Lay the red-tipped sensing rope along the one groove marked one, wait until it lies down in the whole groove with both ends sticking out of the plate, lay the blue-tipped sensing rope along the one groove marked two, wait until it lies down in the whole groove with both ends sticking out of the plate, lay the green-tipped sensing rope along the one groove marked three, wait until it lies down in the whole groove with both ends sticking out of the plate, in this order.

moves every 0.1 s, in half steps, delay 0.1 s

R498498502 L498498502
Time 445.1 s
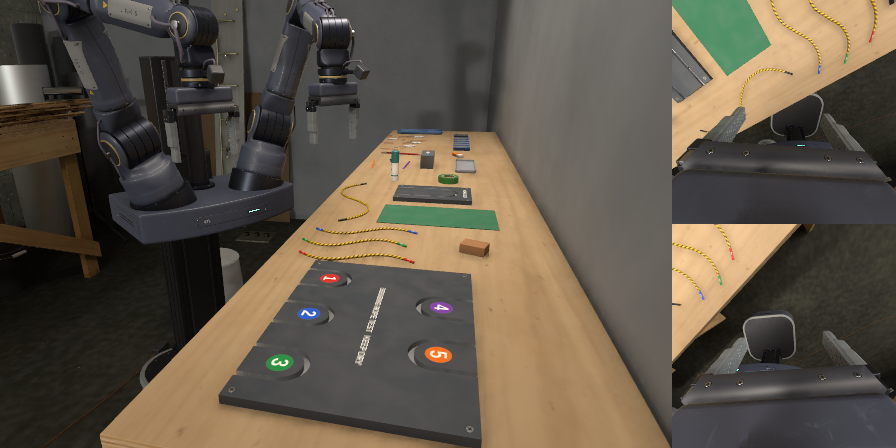C519 R437543474500600500424500435110e368465505 L499544525500600500424500435110e480465598

B501498503
B504492509
B508483518
B512475527
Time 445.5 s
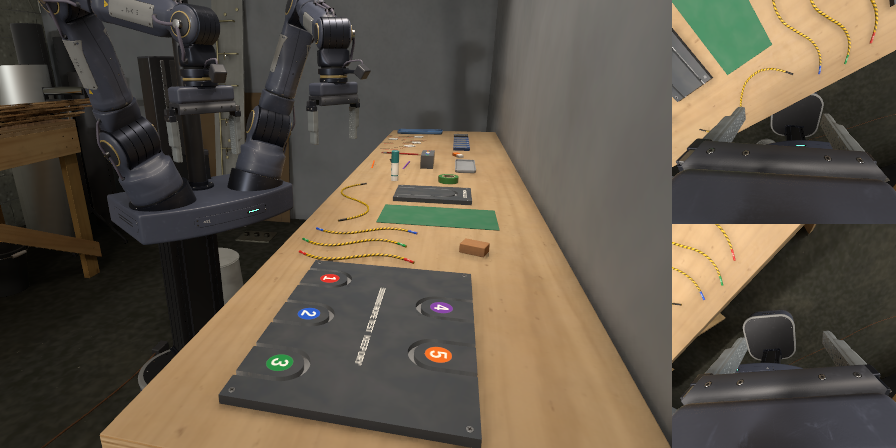C519 R438542473500600500425500434110e368465503 L499543525500600500425500434110e479465598

B517468536
B521461544
B524454552
R498500498 B527449558
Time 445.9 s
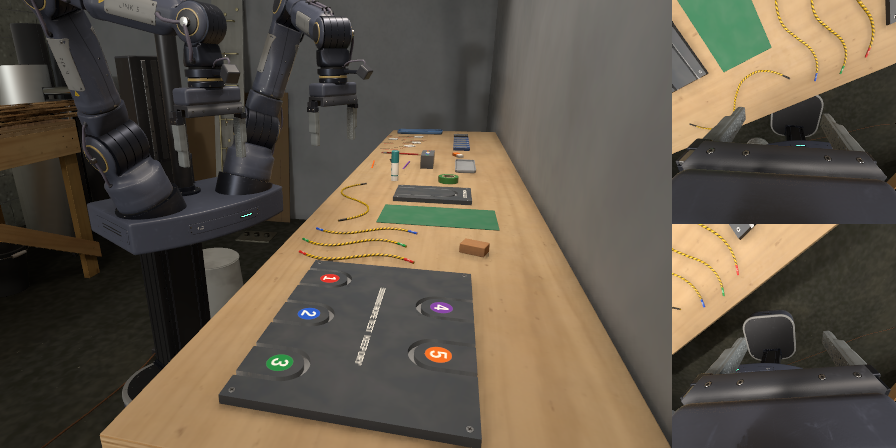C519 R444543462500600500433500426110e371465486 L498543520500600500433500426110e471465591

B530445563
B532443565
L500500502 B533439569
B534439570
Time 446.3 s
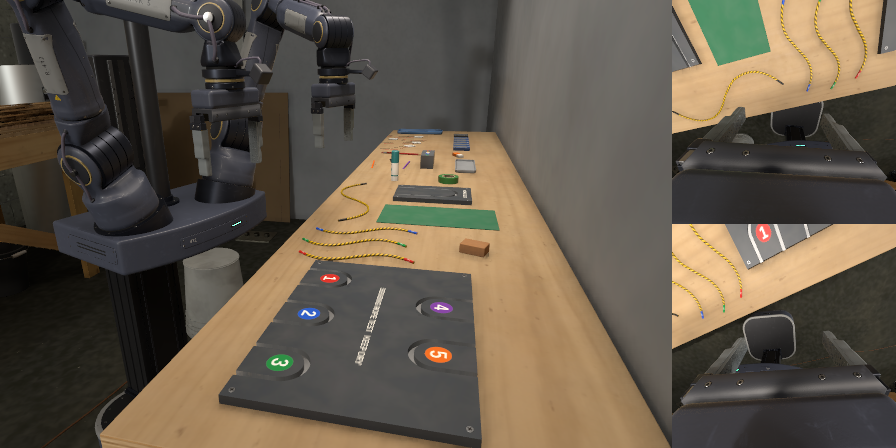C519 R457543446500600500448500414110e380465457 L499543514500600500448500414110e459465579

B534439570
B533441567
B532441567
B530445563
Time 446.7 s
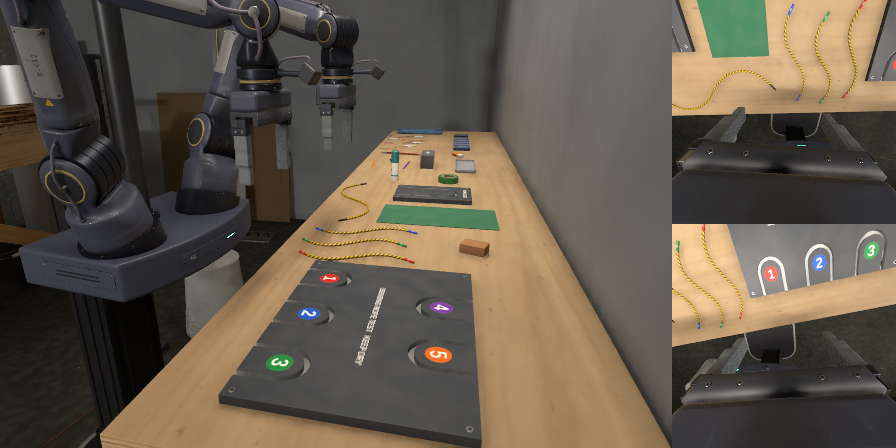C519 R474543432500600500467500405110e396465427 L501544507500600500467500405110e449465563

B526451556
B523456550
B520462543
B517467537
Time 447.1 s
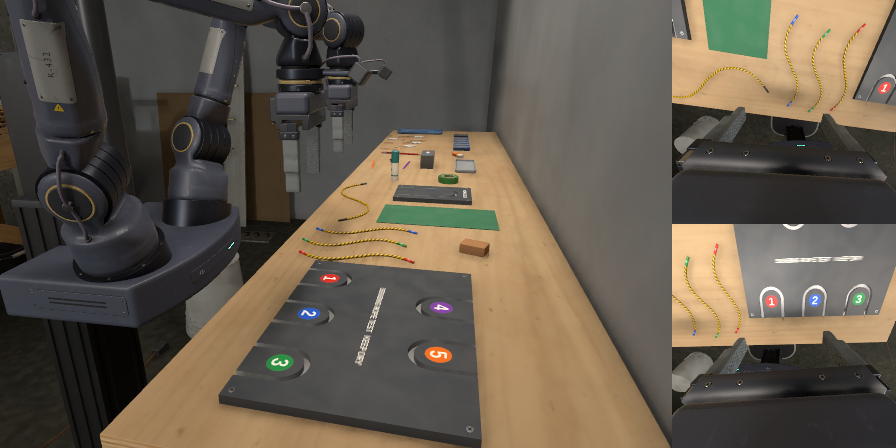C519 R489543424500600500483500401110e414465405 L504544502500600500483500401110e443465548

B513475528
B508483519
B504492509
hold
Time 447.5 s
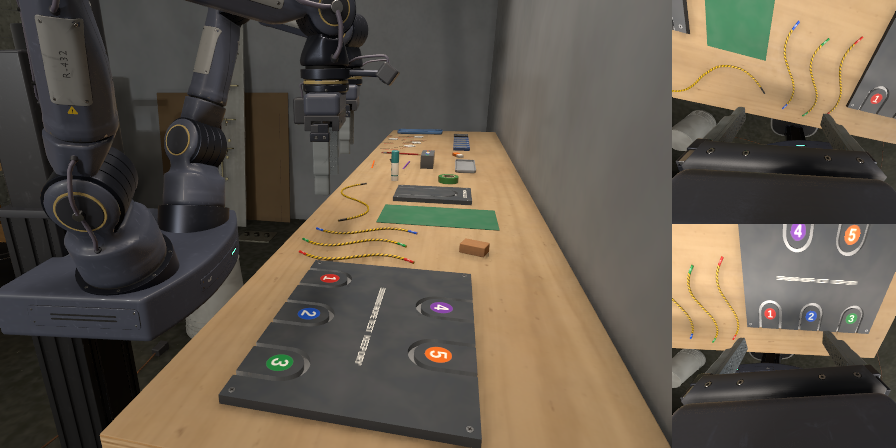C519 R497543421500600500491500400110e425465395 L506544500500600500491500400110e441465540

hold
hold
hold
hold
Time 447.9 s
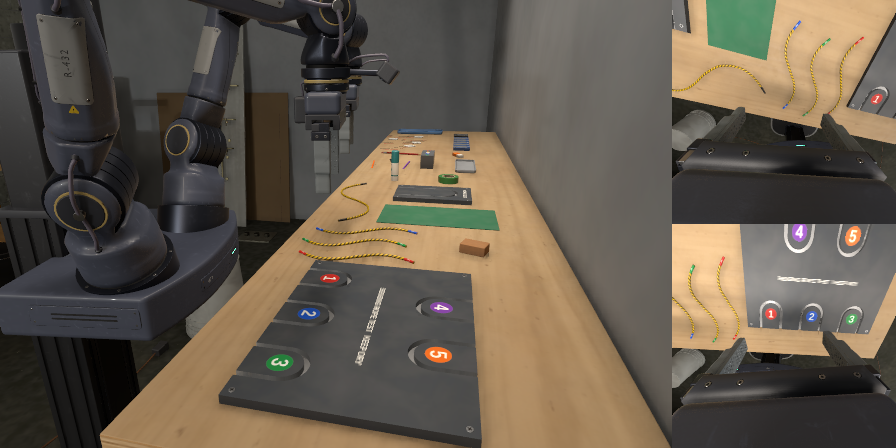C519 R497543421500600500491500400110e426465395 L506544500500600500491500400110e441465539

hold
R498500502500490500460 L498500500500504500460
R500500502500478500460 L496500498500506500460
R502504504500470500460 L494502494500508500460
R504506506500464500500 L491506490500510500500
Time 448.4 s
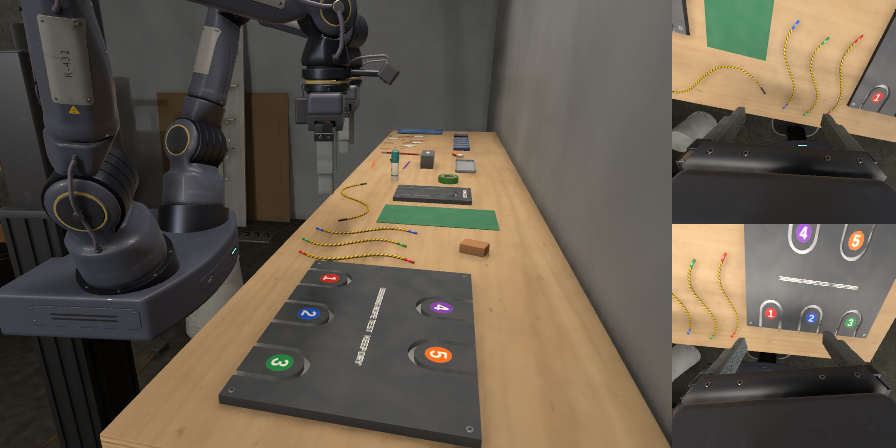C519 R497543421500600500499500400110e426465395 L505544500500600500488500401110e441465539

R508510508500462500460 L489510489500512500500
R511512509500462500460 L487512485500512500460
R513514513500462500460 L485514481500512500460
R515516515500462498460 L483516479500512500460
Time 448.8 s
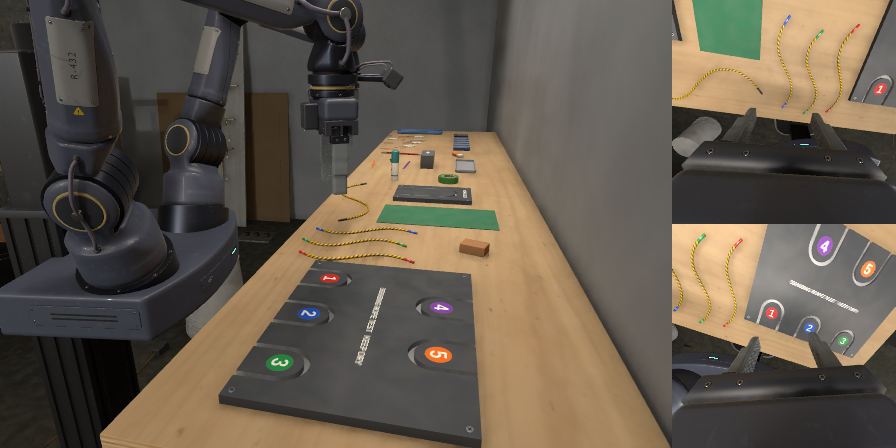C519 R499545422499600500522500403070e429466395 L504545498500600500481500402078e441465539

R517520517500464498462 L483518477500512498471
R519522519500462500500 L481520475500512498500
R521522521500462500500 L478524473500510500500
R523524521500462500500 L478526471500510500500
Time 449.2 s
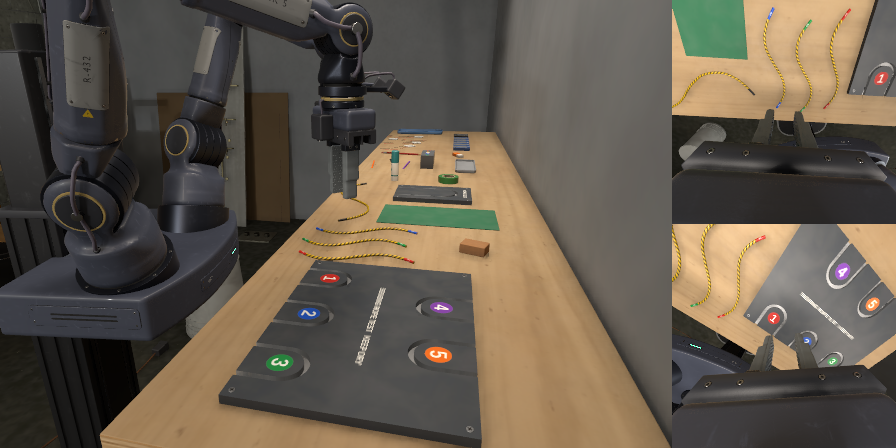C519 R502549426500600500548500413030e435468395 L501549493500600500473500404028e442465538

R525526521500464500500 L476526471500512500500
R525528523500464498500 L476526469498512500500
R525528525500462498500 L474528467498510500500
R527528524500462500500 L474528467500510500500
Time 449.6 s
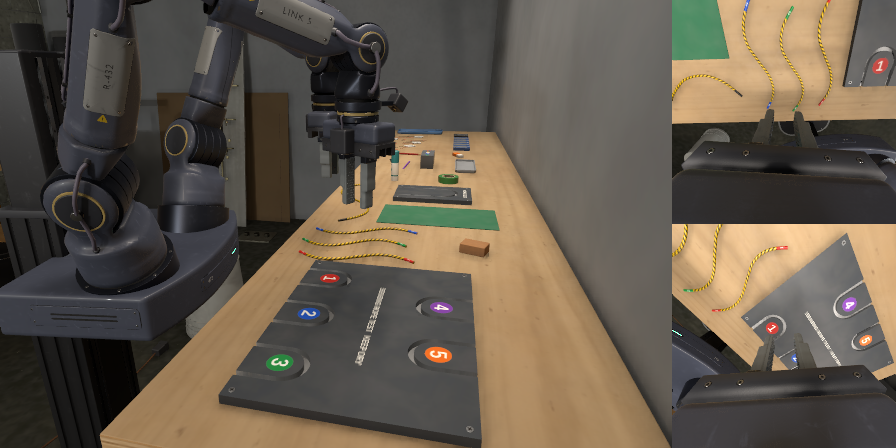C519 R508555430499600500571500430028e443471397 L496555487500600500465500406028e444465535

R527530524500464500500 L476528469500512500500
R527530524500464500500 L476528469500512500500
R528530526502462498500 L476530469500512500500
R528530526502462498500 L476530469500512500500
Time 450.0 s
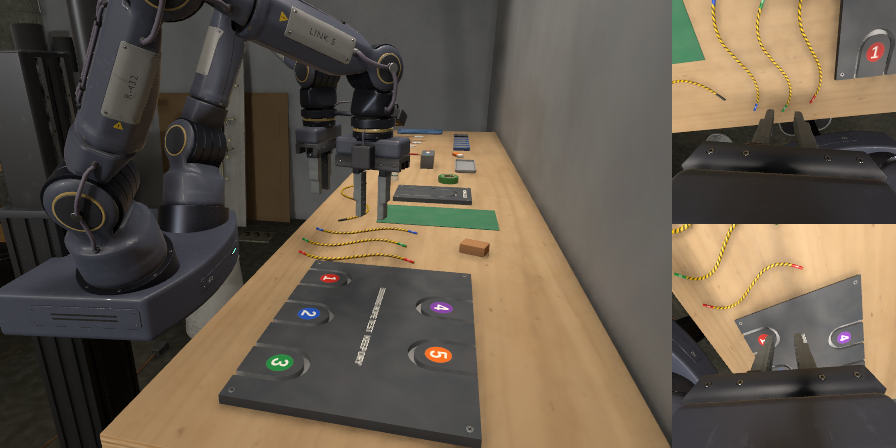C519 R515562436499600500589500455028e453475399 L491562479500600500456500410028e447465531

R527530524500464500500 L478530471498510500500
R527530522500464500500 L480528473498510500500
R527528524500462498500 L481528475500512500500
R525528525500462498500 L481526475500512500500
